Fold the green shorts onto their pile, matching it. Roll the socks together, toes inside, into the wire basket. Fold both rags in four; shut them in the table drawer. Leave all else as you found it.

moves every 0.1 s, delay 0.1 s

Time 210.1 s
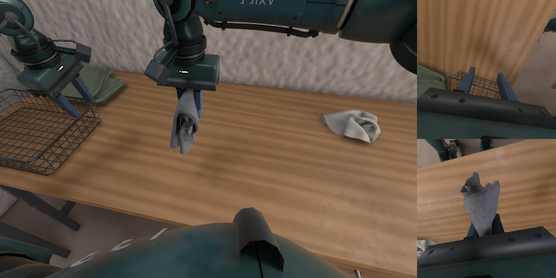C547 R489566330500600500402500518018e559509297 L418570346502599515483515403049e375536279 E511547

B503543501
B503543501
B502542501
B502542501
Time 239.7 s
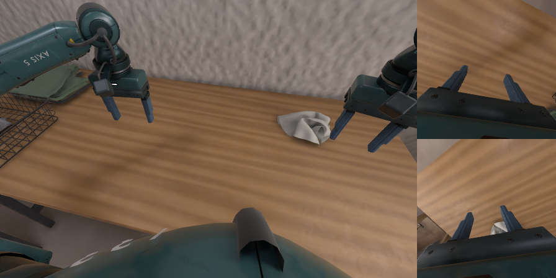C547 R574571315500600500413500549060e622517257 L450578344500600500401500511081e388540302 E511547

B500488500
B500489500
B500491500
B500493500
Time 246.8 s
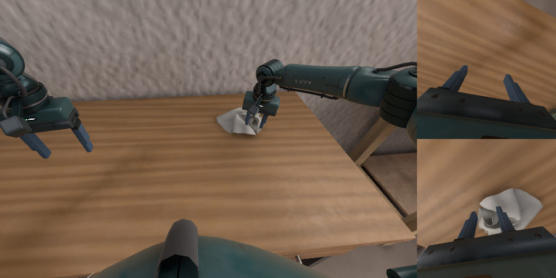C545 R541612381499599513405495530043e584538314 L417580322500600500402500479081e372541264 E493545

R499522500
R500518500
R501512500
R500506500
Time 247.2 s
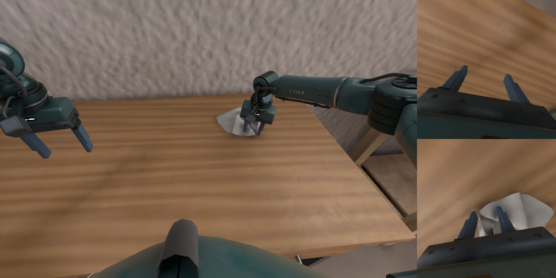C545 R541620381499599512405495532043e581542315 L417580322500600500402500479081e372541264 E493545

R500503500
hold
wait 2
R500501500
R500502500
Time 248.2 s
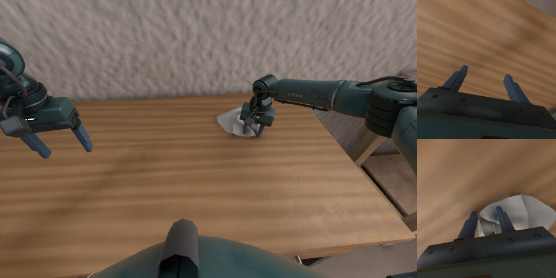C545 R541623381499599512405495532041e581544315 L417580322500600500402500479081e372541264 E493545

R500501500500500500497
R500502500500500500490
R500503501
R500504500500500500510
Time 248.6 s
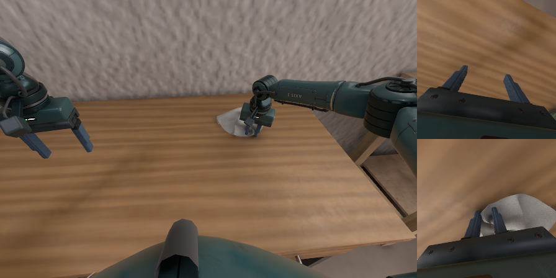C545 R541623381499599512405495532022e581544315 L417580322500600500402500479081e372541264 E493545

hold
hold
hold
R503504499500500500490
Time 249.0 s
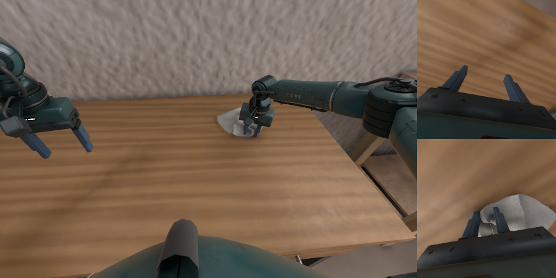C545 R540623381499599512405495532031e580544315 L417580322500600500402500479081e372541264 E493545

hold
hold
hold
R499504501500500500490
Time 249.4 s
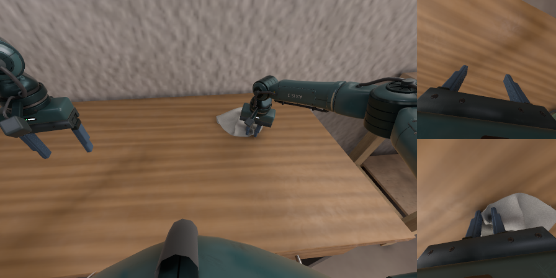C545 R541623381499599512405495532021e581544315 L417580322500600500402500479081e372541264 E493545

hold
R501504500499500499497
hold
R502504499500500500495
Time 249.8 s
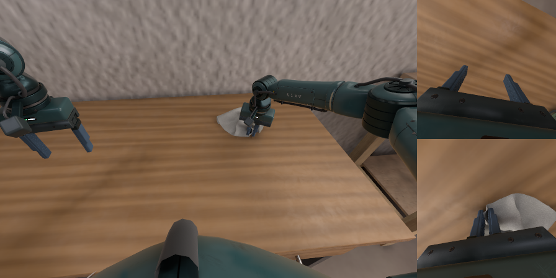C545 R540623382499599512405495532010e580544315 L417580322500600500402500479081e372541264 E493545

R502505499500500500495
R502505499
hold
R502505499
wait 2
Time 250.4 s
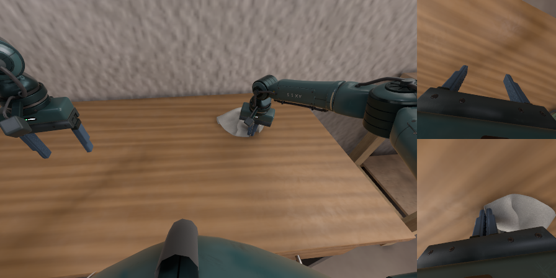C545 R540623382498599513405495531003e580544315 L417580322500600500402500479081e372541264 E493545

R502504498
hold
hold
R501504500
hold
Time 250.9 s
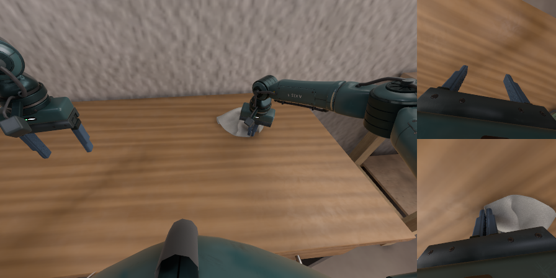C545 R540623381499599512405495532003e581544315 L417580322500600500402500479081e372541264 E493545

hold
hold
hold
hold
hold
R501505499
hold
R501504500
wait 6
R501505499
hold
R501504499
hold
hold
hold
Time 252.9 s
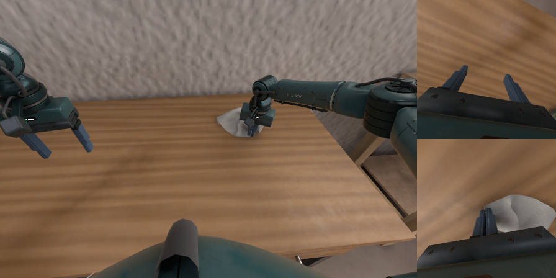C545 R540623382499599512405495532003e581544315 L417579323500600500402500479081e372541264 E493545

hold
hold
hold
hold
R501505499
hold
hold
R501504499
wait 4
R501505500
hold
R501504499
hold
hold
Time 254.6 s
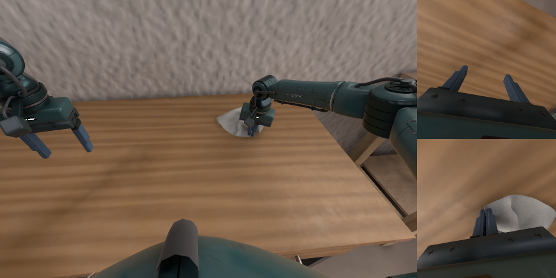C545 R540623382499599512405495532003e580544315 L417580322500600500402500479081e372541264 E493545

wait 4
R501505499
hold
hold
R501499499
R502493498
R501485498
R501477497
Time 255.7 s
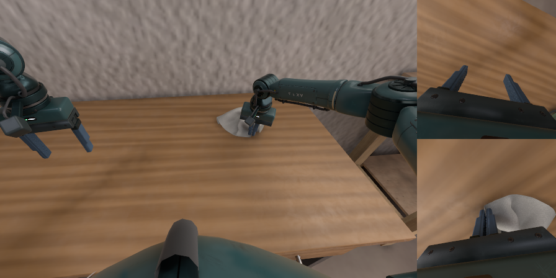C545 R541621381499599512405495532003e581543315 L417580322500600500402500479081e372541264 E493545

R500474497
R501475497
R500480498
R500485498
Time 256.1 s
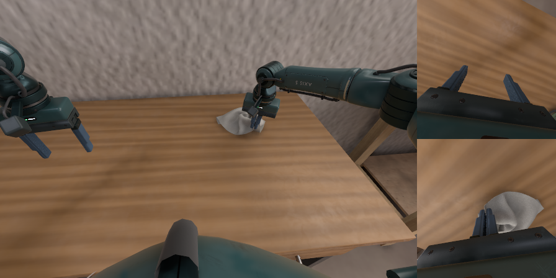C545 R541611380499599512405495532003e584538314 L417579322500600500402500479081e372541264 E493545

R500493499
hold
R500500500
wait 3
R500491500
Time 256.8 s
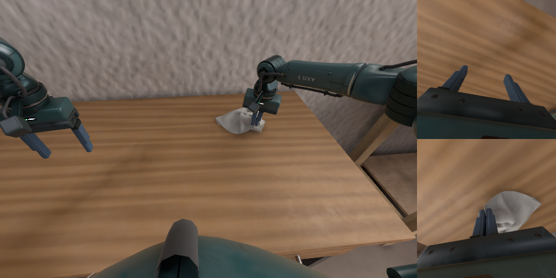C545 R541608379499599512405495532003e585536313 L417580322500600500402500479081e372541264 E493545

R500481500
R499469499500501500500
R498461498
R496456498
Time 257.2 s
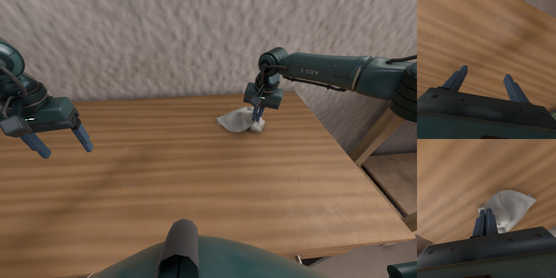C545 R541601379499599512405495532003e586533313 L417580322500600500402500479081e372541264 E493545

R495456497
R494457496
R493457496
R492458495
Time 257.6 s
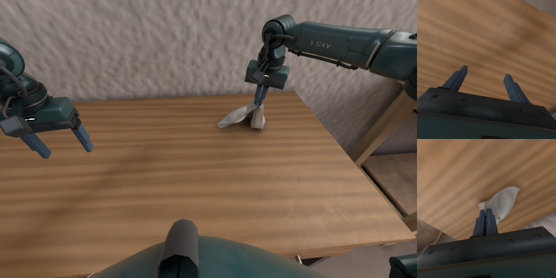C545 R539583378499599512406495533003e586525312 L417580322500600500402500479081e372541264 E493545

R492458495
R491459494501502501500
R489459492502504501500e494478496
R486460490502505501500
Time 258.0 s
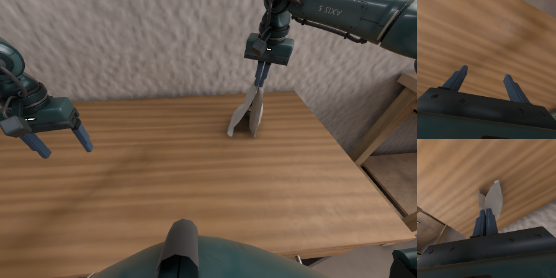C545 R536565376499599512406495534003e584518311 L417580322500600500402500479081e372541264 E493545

R484461488502506501500
R482463487502506501500
R480464486502505501500
R479466484502505501500
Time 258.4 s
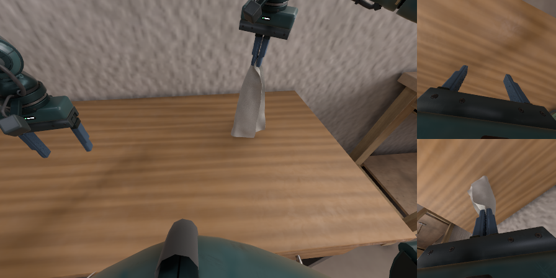C545 R529548372498599516409492541003e581509309 L417579322500600500402500479081e372541264 E493545

R478468483502505501500
R476469482502504501500
R473471481
R472474480
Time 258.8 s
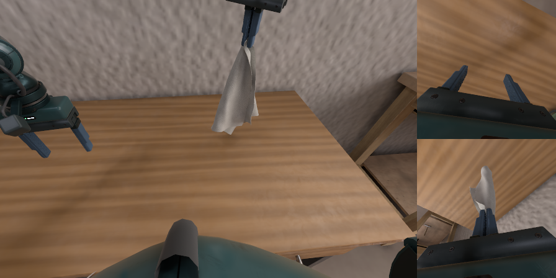C545 R520534365498598519412489547003e576501308 L417579322500600500402500479081e372541264 E493545

R470476479500501500500
R469478478
R469481479
R475486482e482487495
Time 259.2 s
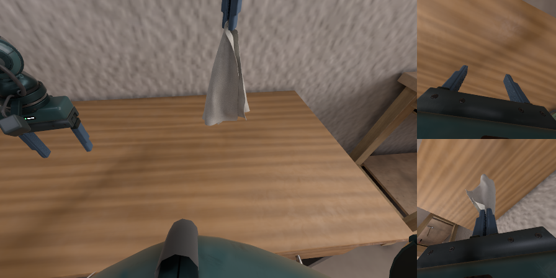C545 R507523356498598519413489548003e567495306 L417579322500600500402500479081e372541264 E493545

R481491487
R490495493
hold
hold
